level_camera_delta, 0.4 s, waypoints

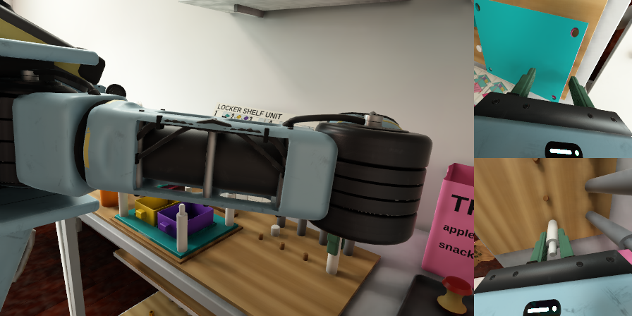R 216 344 560, 1 100 0, 64 0 77, 21. L -366 331 1087, 27 94 -22, -72 35 60, 66. Base. Camera 417, 1 29 96, 100 -5 0

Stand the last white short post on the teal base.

R494405505500500501491 L500500500 B500500500
